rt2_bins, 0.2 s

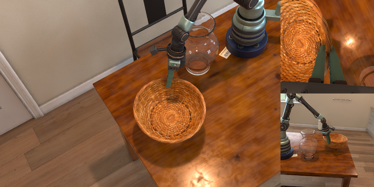R 352 -264 128, 25 -19 -95, -96 -20 -21, 8. Camera 1135 -10 1306, -50 -25 -83, -25 96 -13

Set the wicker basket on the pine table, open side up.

0 144 167 128 129 127 149 255
